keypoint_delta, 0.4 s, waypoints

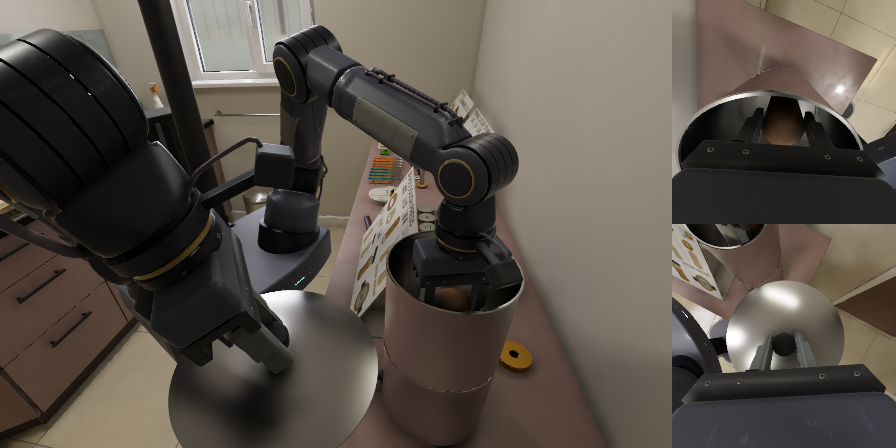R -70 243 201, 35 93 14, 36 0 -93, 31. L 146 370 343, 0 100 0, -100 0 -5, 58. Base. Camera 1445, -3 52 85, 100 5 0

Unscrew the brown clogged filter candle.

R500499500511501472489501529 L501500500492500517506500483 B500500500
